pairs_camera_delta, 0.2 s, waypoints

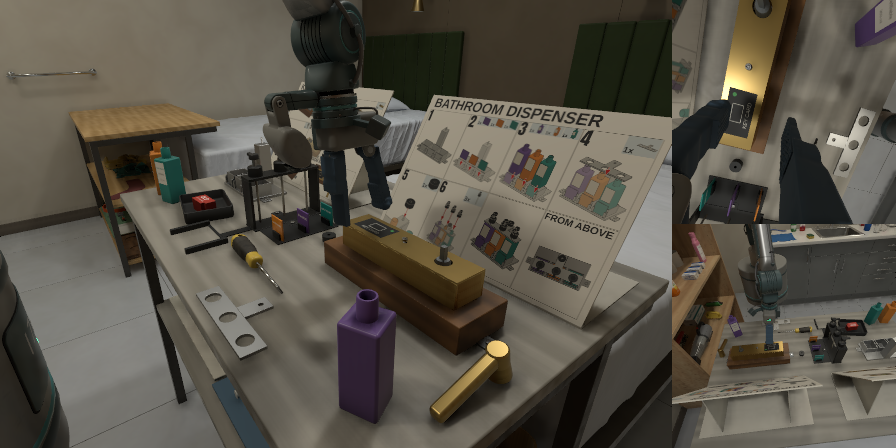R 13 -12 601, 9 95 31, -83 25 -51, 64. Camera 357, -2 -91 -40

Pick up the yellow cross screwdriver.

position x=-101 y=-2 z=+52 rotation rx=-9.9 ry=+3.9 rz=-5.2 grip=-13
